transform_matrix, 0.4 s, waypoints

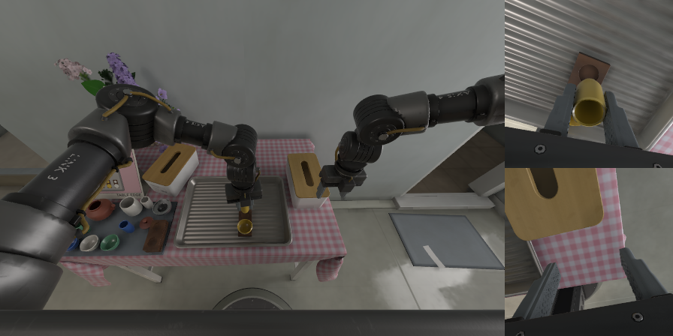R 451 -257 162, 0 0 -100, 4 -100 0, 68. L 445 27 89, 0 0 -100, 17 -98 0, 30. Base. Head 0 50. Camera 127 0 677, 64 0 -77, 0 -100 0
right matrix: 0.999 0.039 -0.003 0.451 0.039 -0.999 0.002 -0.257 -0.003 -0.002 -1.000 0.162; gripper: 0.068
left matrix: 0.985 0.174 -0.002 0.445 0.174 -0.985 -0.003 0.027 -0.003 0.002 -1.000 0.089; gripper: 0.030
base: 0.000 0.000 0.000
head: 0.000 0.871

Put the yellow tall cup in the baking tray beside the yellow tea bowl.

right matrix: 0.999 0.038 -0.004 0.450 0.038 -0.999 0.002 -0.257 -0.003 -0.003 -1.000 0.161
left matrix: 0.985 0.174 -0.002 0.446 0.174 -0.985 -0.002 0.028 -0.003 0.001 -1.000 0.073; gripper: 0.000
base: 0.000 0.000 -0.001
head: 0.001 0.872
